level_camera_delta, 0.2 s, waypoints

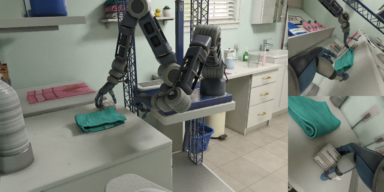R -217 401 1115, 0 100 0, -82 0 -57, 81, tips 13 -9 103, 17 85 106, 3 88 105, -11 88 102. L -42 346 872, -48 79 38, 62 61 -49, 41, tips 13 -3 104, 12 -76 105, 5 -37 62, -8 -34 55. Camera 427, -1 31 95, 100 5 0

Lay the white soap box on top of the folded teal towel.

R500500500500500500499t500503500i500500499m500497500r500498500 L500500500t499500500i500500500m499500500r499500500
